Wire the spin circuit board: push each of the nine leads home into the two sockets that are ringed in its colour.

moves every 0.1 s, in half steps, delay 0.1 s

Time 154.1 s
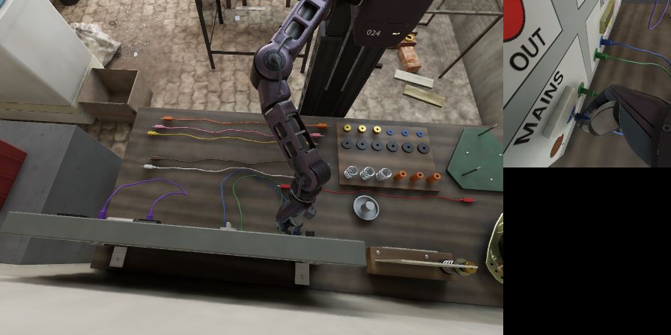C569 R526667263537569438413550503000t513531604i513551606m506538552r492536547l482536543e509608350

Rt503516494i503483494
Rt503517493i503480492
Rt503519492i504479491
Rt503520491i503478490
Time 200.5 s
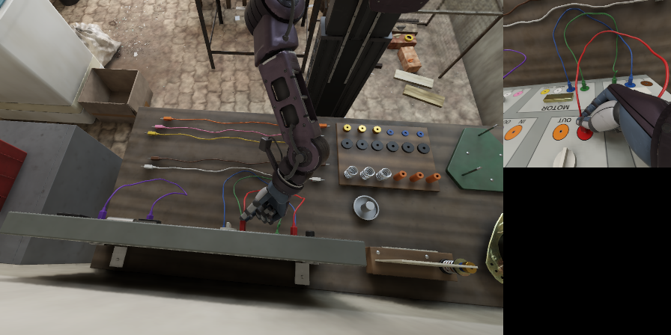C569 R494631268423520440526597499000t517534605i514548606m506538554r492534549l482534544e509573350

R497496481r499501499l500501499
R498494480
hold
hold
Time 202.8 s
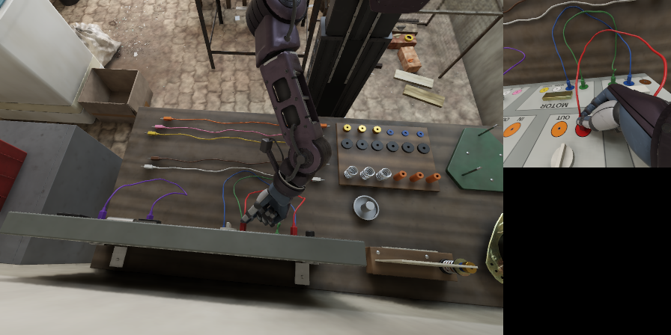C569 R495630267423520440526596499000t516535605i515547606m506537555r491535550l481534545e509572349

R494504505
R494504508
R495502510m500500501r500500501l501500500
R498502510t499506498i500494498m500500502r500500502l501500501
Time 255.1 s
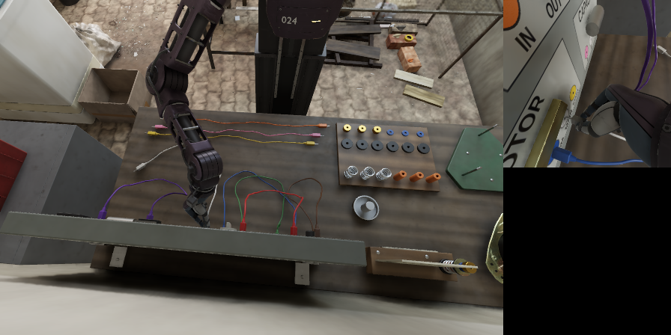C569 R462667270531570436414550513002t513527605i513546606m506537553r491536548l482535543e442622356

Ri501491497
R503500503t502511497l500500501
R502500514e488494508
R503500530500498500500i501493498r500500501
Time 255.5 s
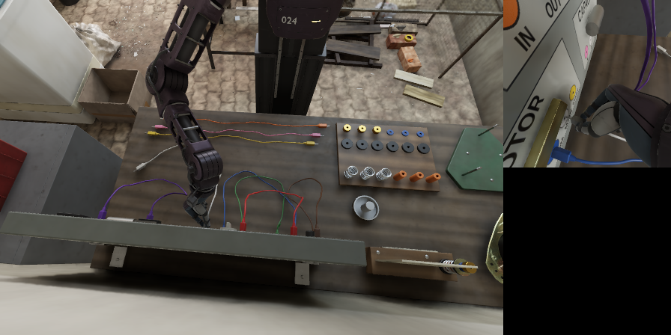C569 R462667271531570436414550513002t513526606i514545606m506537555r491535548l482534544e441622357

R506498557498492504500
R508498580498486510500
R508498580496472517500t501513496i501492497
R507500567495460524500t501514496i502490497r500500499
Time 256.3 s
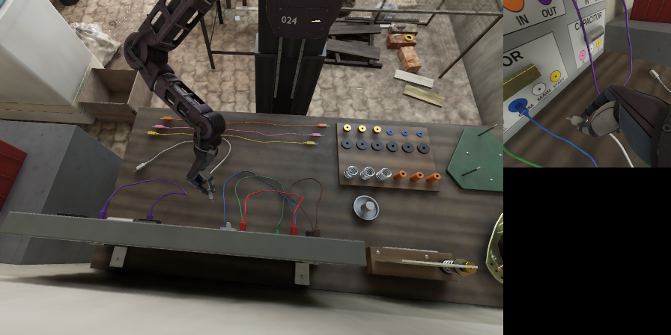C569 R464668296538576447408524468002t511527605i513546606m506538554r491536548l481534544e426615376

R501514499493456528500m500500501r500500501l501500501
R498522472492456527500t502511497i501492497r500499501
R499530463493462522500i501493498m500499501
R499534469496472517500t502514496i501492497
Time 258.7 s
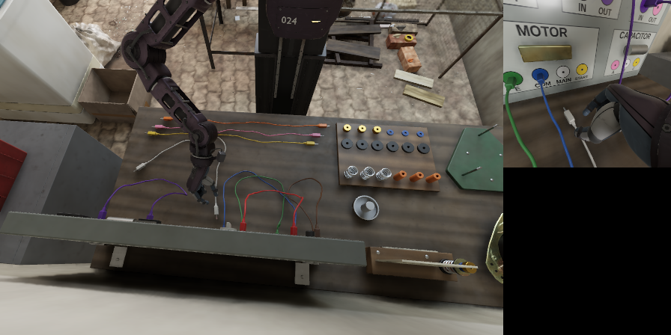C569 R464674290538582457425500434017t512517605i513558605m506537558r492535552l482534546e426615374

R501482501t501505500i500498501m499499503l501499502
Rm500500502r500500502l500499502
Rt500502500i500498500m500500502l500500501
Rl500500501
hold
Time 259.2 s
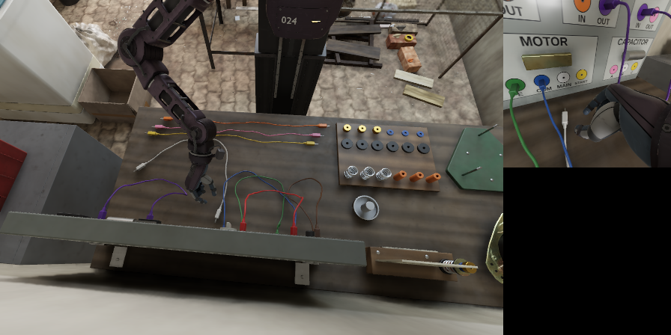C569 R464672290538582457425500434010t513523604i513556605m505536562r492534555l482533550e425614374

R503494500500500503500
R503486500498498504500
R503480500497488511500
R504478499496476522500
R507478496494468532500
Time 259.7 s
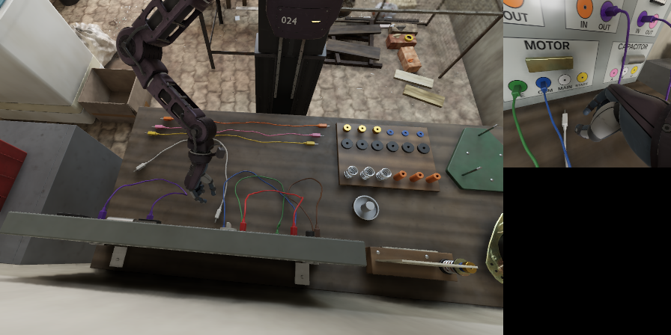C569 R464669290536583458429494429010t513523604i513556605m505536562r492534555l482533550e424612374

R509480495493464536500
R512486495491462538500e493482493
R513492493491460538500
R515494492491460538500
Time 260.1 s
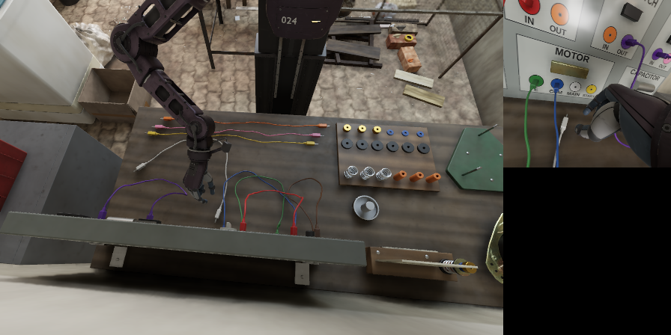C569 R465666289523589461455474414010t513523604i513556605m505536562r492534555l482533550e423608373

R514496495493460539500
R514498495491460541500
R512498495491462538500
R512498495491462538500
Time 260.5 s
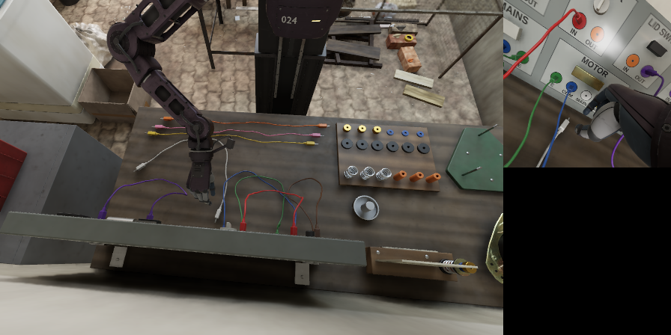C569 R467665288508591460492460409010t513523604i513556605m505536562r492534555l482533550e423607371

R511500498491462538500
R513500496491462538500
R513498496493462539500
R512500495493460539500
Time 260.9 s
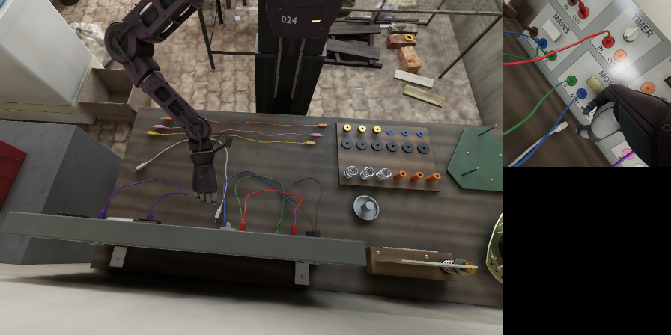C569 R469665287494589454529458414010t513523604i513556605m505536562r492534555l482533550e422605369

R510504496491460538500e498482483
R509506498491462538500e498484483
R509508498493462536500
R507510499494462538500
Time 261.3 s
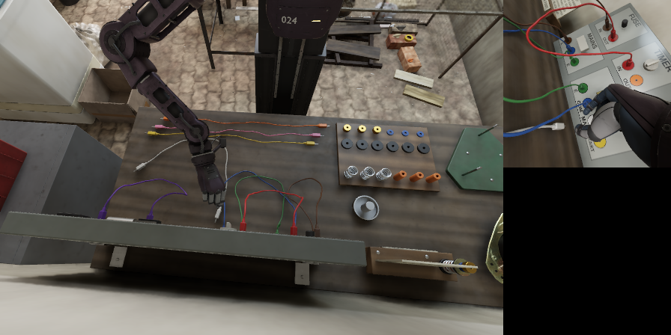C569 R470666285484582446564467430010t513523604i513556605m505536562r492534555l482533550e422602366

R504512499493462539500
R504516499491462538500
R504518499491462538500
R504520499493466534500
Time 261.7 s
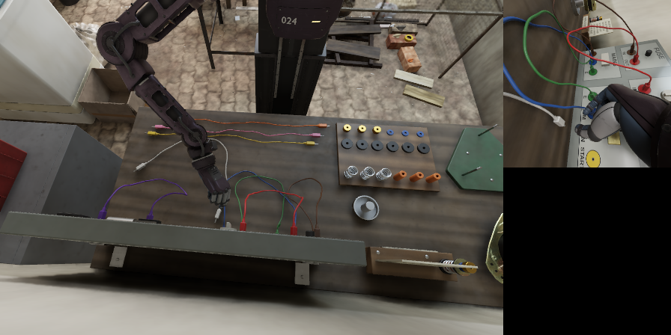C569 R471669285478573435587485454010t513523604i513556605m505536562r492534555l482533550e423601363

R501520499495472527500
R500522500496482517500
R503520500
R503516500
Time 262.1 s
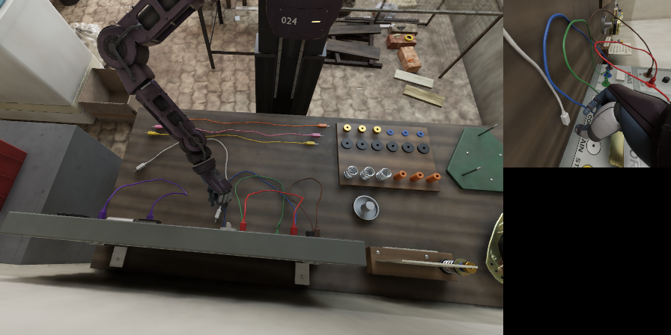C569 R471674284478567429596499470010t513523604i513556605m505536562r492534555l482533550e424602361

hold
hold
R501500501501500501500
hold
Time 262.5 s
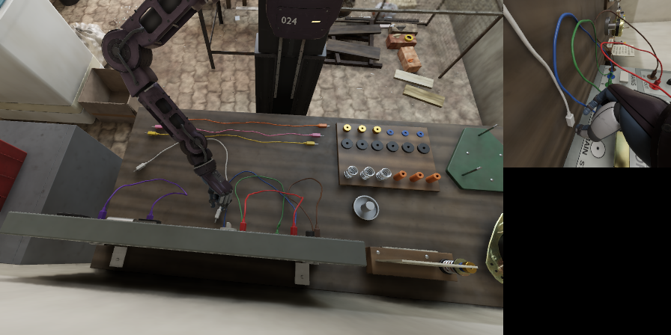C569 R471675284478567429596499470010t513523604i513556605m505536562r492534555l482533550e425603361

R503498500
hold
R503504497
R500514492
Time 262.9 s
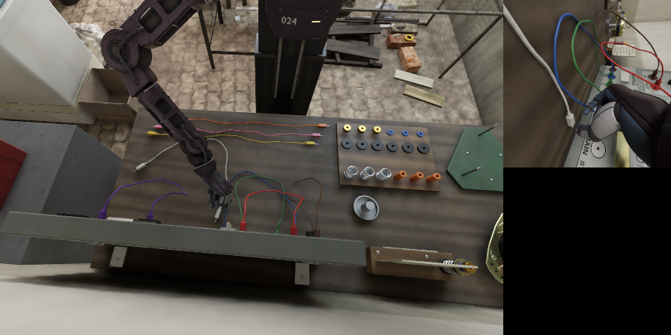C569 R471676284478567429596500470010t513523604i513556605m505536562r492534555l482533550e425603360

R499522490
R499528493500502500500
R500526497t500504500i500496500
R501518499
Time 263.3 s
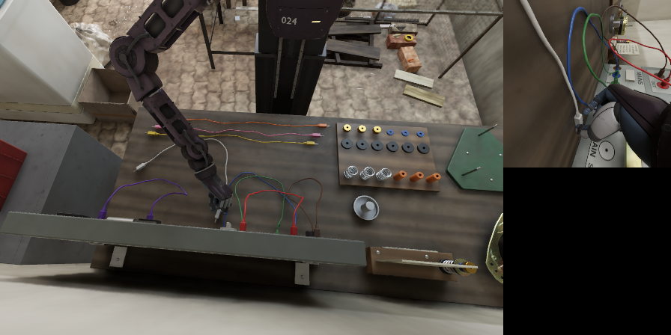C569 R470681282478567429595500470009t513524604i513555605m505536562r492534555l482533550e428608361

R501508499t500504500i500496500
Rt501504500i501495500
Rt501504500
Rt501504500i501494500
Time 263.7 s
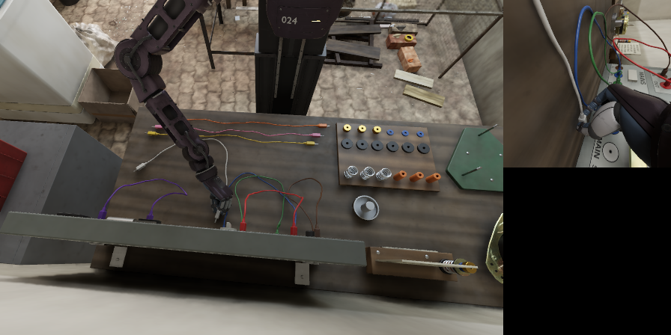C569 R470682282478567429595500470003t512528604i513552606m505536562r492534555l482533550e428610361

R500500500t500505500i501493500
R500492500t500501499i500496499
R500478500t501507498i502490497
R501462499t501511497i502488496m500500497r500500497l500500498
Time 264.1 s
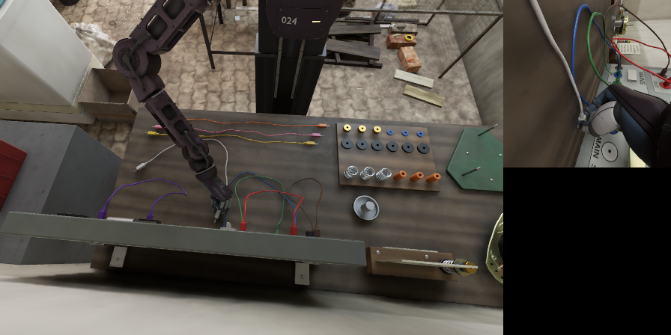C569 R470680282478567429595500470001t512528605i513549606m505536562r492534555l482533550e427607361

R503456500t501509498i502492497
R503464503t501508498i501492498
R501476501m500500498r500500498l500501498
Rm500500498r500501498
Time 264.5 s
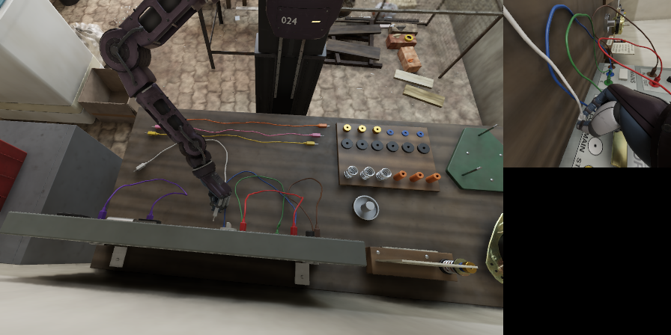C569 R470673282477567429595500470001t513529605i513549606m505536559r492534552l482533547e425601359

hold
R501498501
hold
R503492500t501512497i502488496
R503482500t501514496i502485495m500500498r500501498l500500498
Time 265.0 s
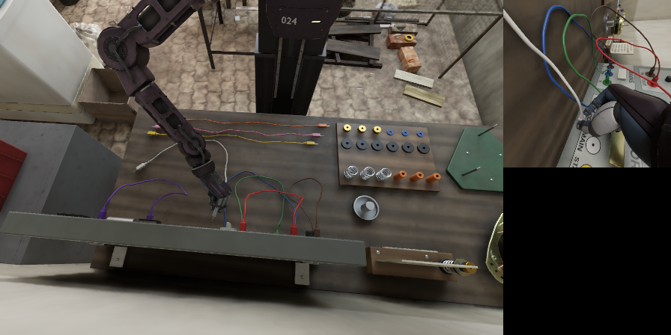C569 R470672282478567429595500470001t512529605i513549606m505536558r492535551l482534546e424600359

R497472503500494506500t501515495
R490466509504486516500i503485494m500500497
R484476504506478524500r500501498l501501498
R479496486506474530500t502516495i503484494m500500498
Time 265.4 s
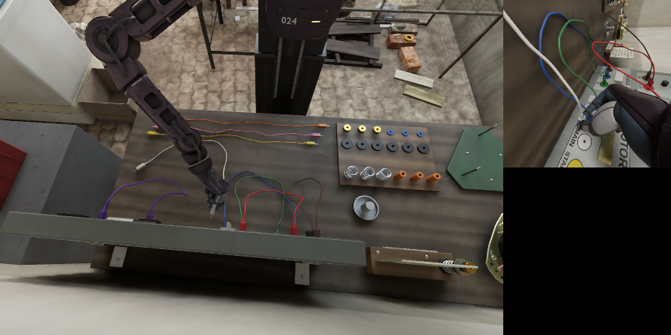C569 R468666283478566428597510479000t512530605i514548606m505537555r492536549l482534544e423590356

R480508467504476529500t502514495i501486494m500501498l500501499
R488506454505484520500t503517494i502483493
R496500457502492511500t503519493i503480492
R500498470t503517494i503483493
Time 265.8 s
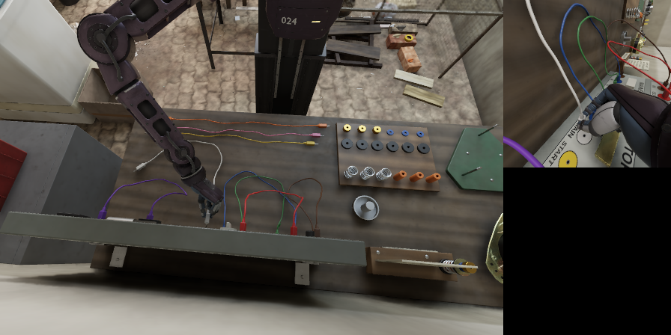C569 R465667274477565427596525492000t512530605i516548606m505538553r492536547l482535543e428585347

R501498486t503514495i500486494r500500499
Rt504514495
hold
hold
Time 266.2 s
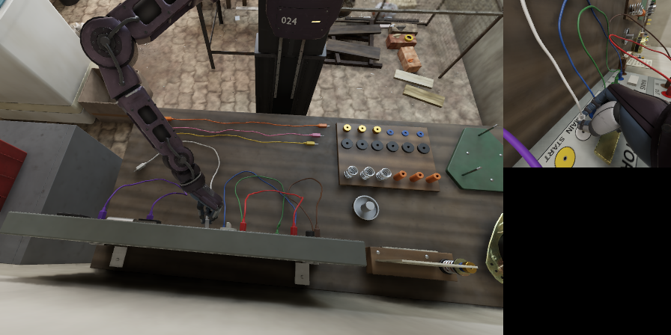C569 R465667272477564427596526492001t512530605i514549606m505538553r492536547l481535543e429585345

hold
hold
R503500497494506500500
R503502494490512501500
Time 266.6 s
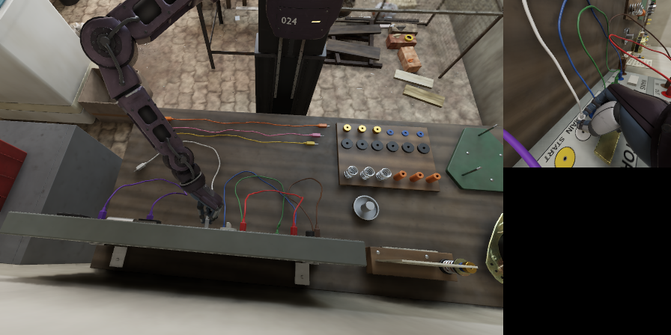C569 R465667272475563427596525490001t513530605i514549606m505538553r492536547l481535543e429586346

R503502494491508502500
R502500496496502501500
R503498494
R500498494
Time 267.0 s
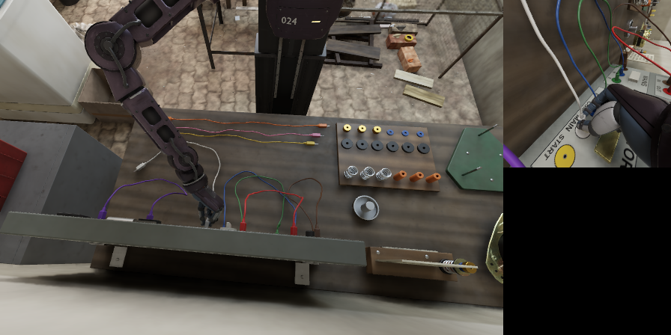C569 R465668270472560425596526485001t513530605i514549606m505538553r492536547l481535543e429588346

R500498492
R500498489
R500498489
R501498486t503517494i502484494
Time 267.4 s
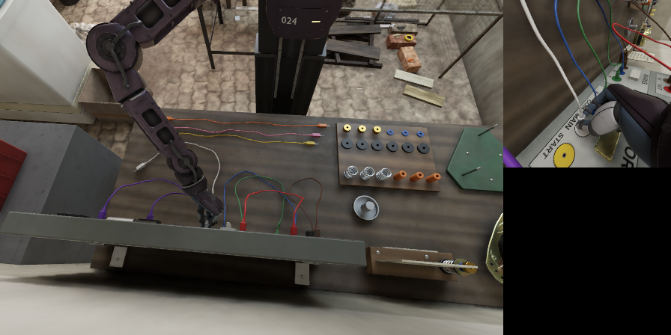C569 R465668269473561425596525486001t514530605i514548606m505538553r492536547l481535543e430588345

Rt502520493i502481493
Rt503522491i503479491
Rt502524490i502476489
Rt502525488i501473486
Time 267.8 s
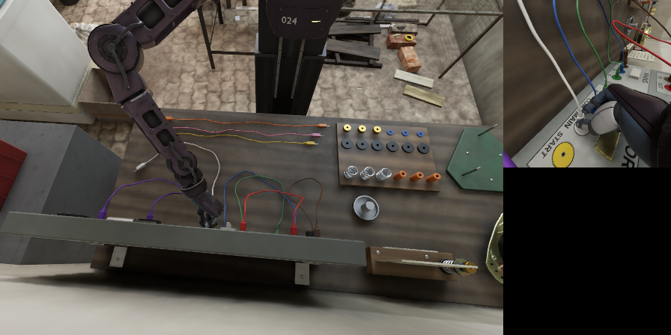C569 R465668268473561425596525486000t514531605i515549606m505538553r492536547l481535543e430588345

Rt503526488i504472486
Ri505473486
Rt502518493i503481492
R500498500t500504499i501496499
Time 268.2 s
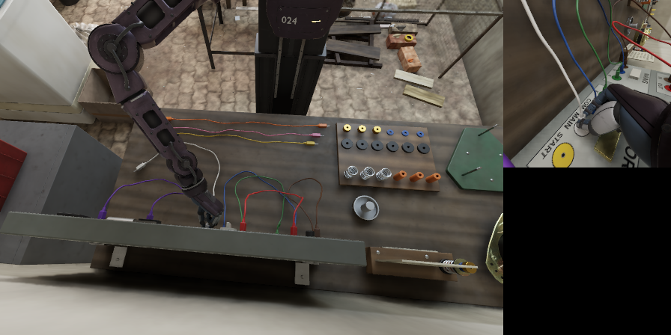C569 R465668268473561425596525486000t514531605i513549606m505538553r492536547l481535543e430588345

R501500504500500500500t500499500i501502500
R501500507503498500500t500496500i501503500
R501500513504496499500t500494499i500506499m500500501r500500501l500500501
R500502521506492500500i499504499m500499504r500499504l501498502
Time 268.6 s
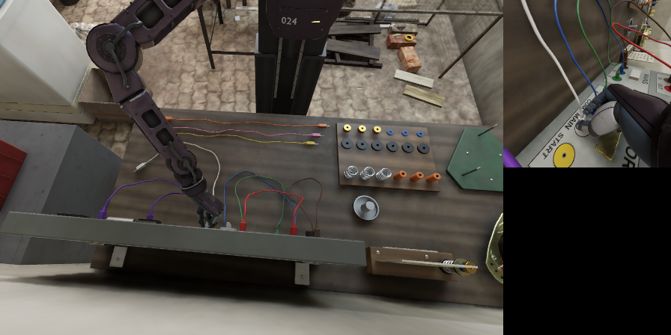C569 R465668269474562426596525488005t514527605i514552606m505538553r492536547l481535543e430588345

R500502524508490500500t499498499i499502499r500499503l501497503
R501500516t499500500i499499500m500499506r500498505l500499503
Rr499500503l500500502
Rm500501503r499501503l500500502
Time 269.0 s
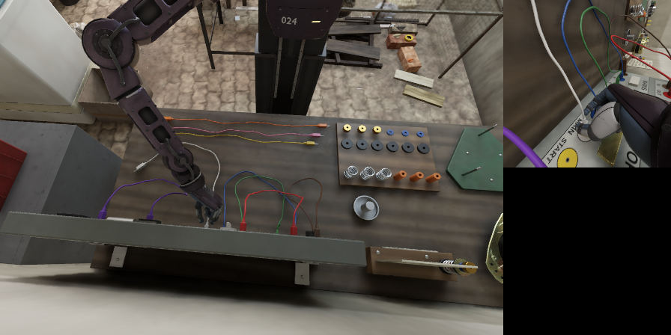C569 R464668272477565427596526493007t513525604i513554606m505536559r492535552l482533547e429586346

Rm500501503r500500502
Rt500505500i501494500m500500503r500499503l501500503
R503498500i501494500
R504498499i501493500
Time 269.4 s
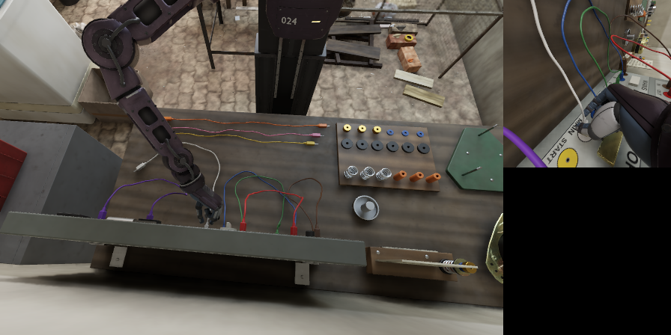C569 R464668272477565427596526493002t513528604i513550606m505536562r491534555l482533549e429586346

Rt500504500i501493499l500500501
Rt500504500i501493499
Rt500504500i500497500
R501498499t500504498i500494498m500500499
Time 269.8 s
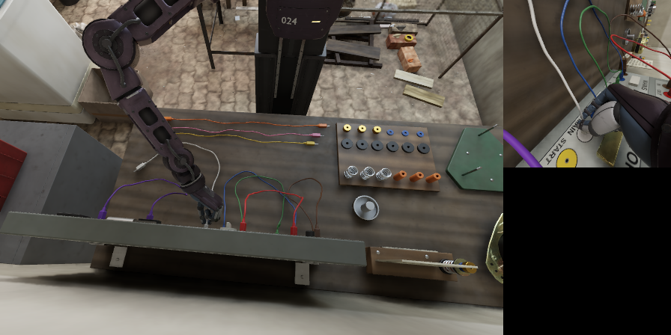C569 R465668272477565427596526493000t513530605i514546606m505536562r491534556l482533550e429586345

R499496493t500509497i501489496m500500497r500500497l500500498
R499494487i502489496
R501494483m500500497l501500498
R500494479t500510497m500500497r500500498l501500498
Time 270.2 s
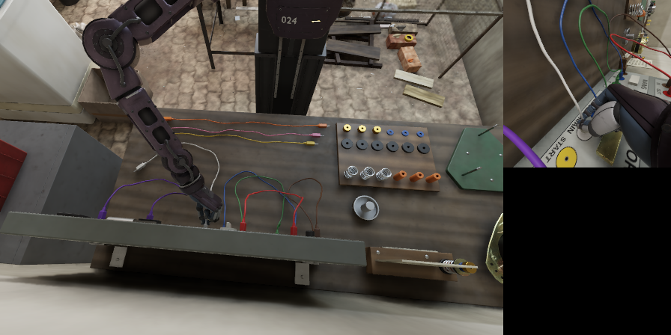C569 R464668271477565428596526493000t514530605i514544605m505536560r491534553l482533548e430586345

R500496479r500500498
hold
R501500480m500500497r500500498l500500498
R500502479
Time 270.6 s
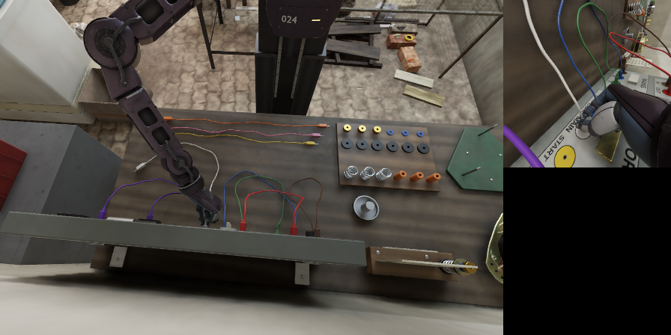C569 R465667271478566428596525493000t514530605i515543605m505536557r492534551l482533546e430586344

R495500480
Rm500501499r500501498l500501499
R493498487
hold
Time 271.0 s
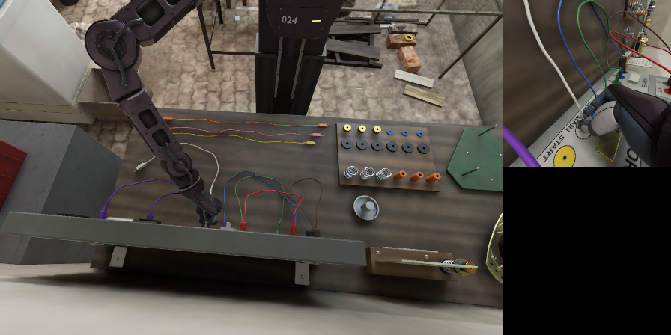C569 R464668270478566428597525493000t515530605i514544606m505537554r492535549l482534545e431586344

hold
R499500496
R501500501
R503500506
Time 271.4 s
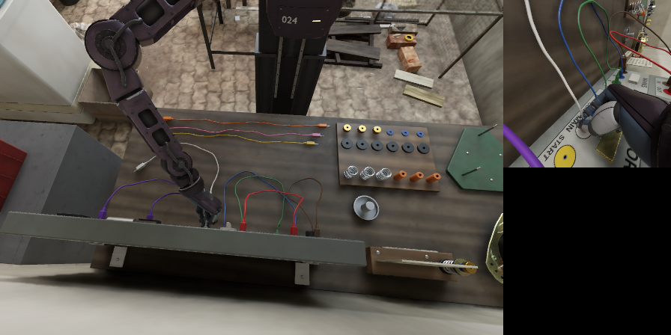C569 R464668270477565428596526493000t513531605i514544606m505537554r492535549l482534545e430586344

R502498509r500501499l500500499
Rt500505498i500495498m500500502r500500501l500500501
R504496507t500498500i499504500m500500505r500499504l500500502
R506490516t500493500i499510500m500499507l500499503
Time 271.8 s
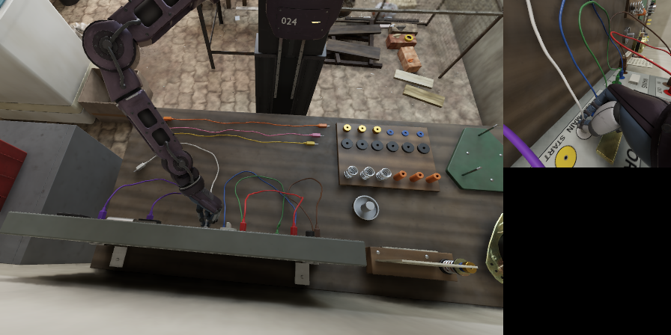C569 R464668271477565427596526493000t512530604i514546606m505537556r492535550l482534545e430586345

R506480527t500492500i499511499m500499506l501498503
R499472550499506499500m500499503r500500502l501499503
R487468572497512497500i499504500m500500501r500500502l501499502e460468551
R467474585497516494500i500501500e453480570
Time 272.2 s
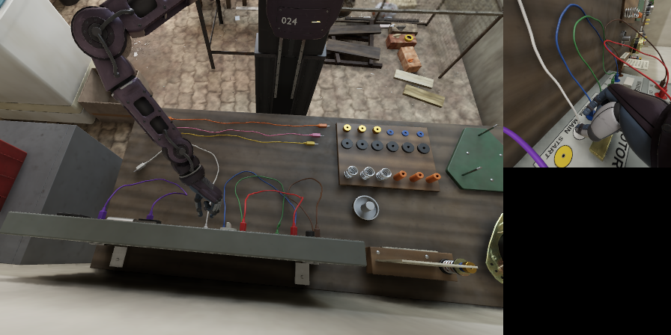C569 R463663281475564428596525488010t512523604i513556605m505536562r492534554l482532549e424580351

R449486590496520493500r500500502l500500501e449498593
R439498588496526493500e451518613
R434502585496532490500e461522617
R427504580495536488500e471512611
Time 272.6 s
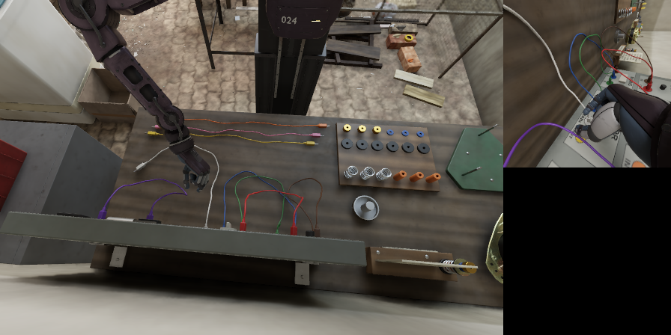C569 R450661299465565432593518469011t512523604i513556605m506536562r492534555l482532550e414582373

R423506573495538488500
R419506566495540488500
R412506558493540487500
R409508548493534490500
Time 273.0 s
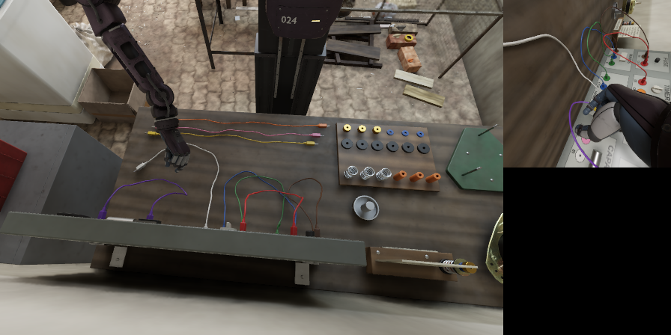C569 R432663314453566441582508443011t512523604i513556605m506536562r492534555l482532550e411581391

R403510540495530491500
R404516531496526493500
R411526524497520494500
R433538515499514496500
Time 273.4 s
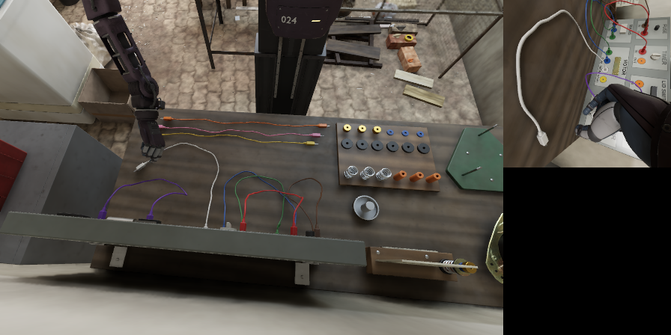C569 R411667322446567448570501429011t512523604i513556605m506536562r492534555l482532550e411579395

R460546507500510497500
R482538501
R496524498500502500500
R501512499
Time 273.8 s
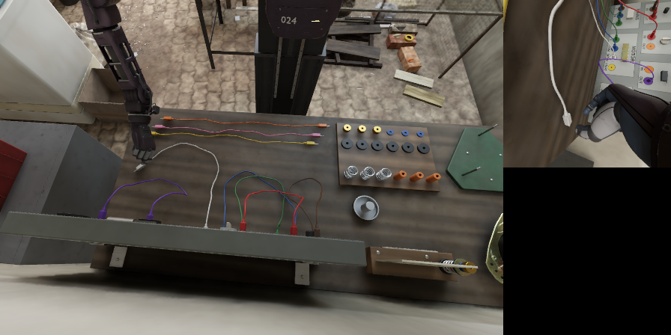C569 R405675323445567451567500426011t512523604i513556605m506536562r492534555l482532550e412584391

hold
hold
hold
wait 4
R497510494
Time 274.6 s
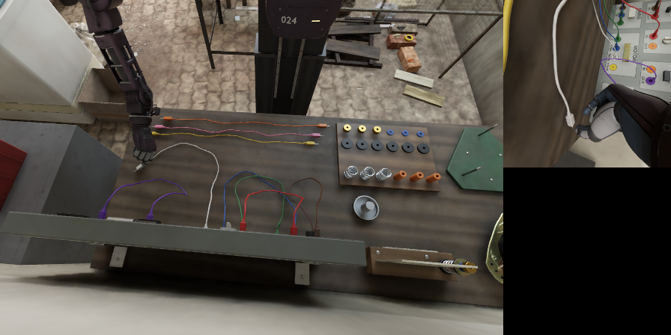C569 R405675323445567451567500426011t512523604i513556605m506536562r492534555l482532550e412584390

R493520490500502500500
R495528491e506520471
R497530494499502501500t500505500i500497500e507522469
R500520494
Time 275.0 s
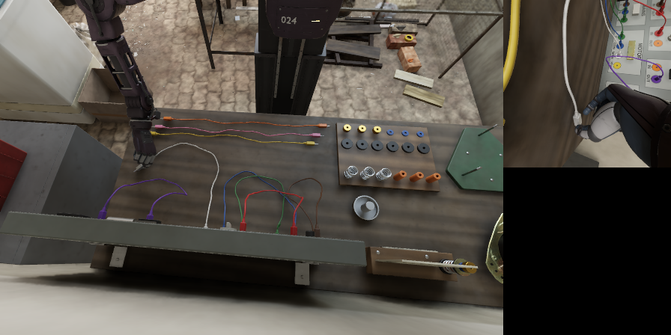C569 R403681321444567451566500425010t512523604i513555605m506536562r492534555l482532550e413588385

R503514500t500505500i500497500
Rt500504500i500496500
Rt501504500
Rt501505500i501495500
